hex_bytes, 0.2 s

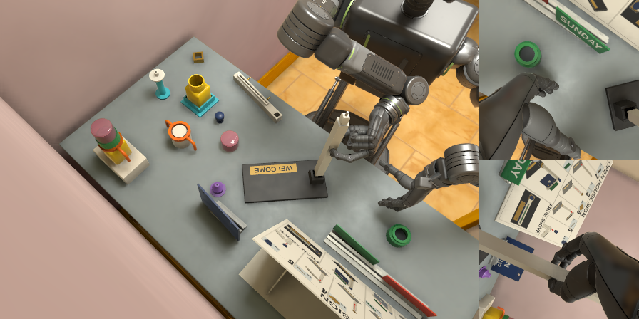R 229 790 407, -96 26 -8, 8 0 -100, 18, tips 15 29 124, 24 61 125, 6 61 125, -10 42 56, -22 42 51. L 383 908 355, -51 65 56, -14 -71 69, 96, tips 15 12 123, 21 -106 124, 4 -106 125, -13 -107 122, -28 -104 102. Base. Camera 1826, 0 90 43, 100 0 0

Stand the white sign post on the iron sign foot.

83880680F800800800F83800800800800800800800800800800800800800800800800800800800800800000800800800800800800800800800800800800800800800800800800
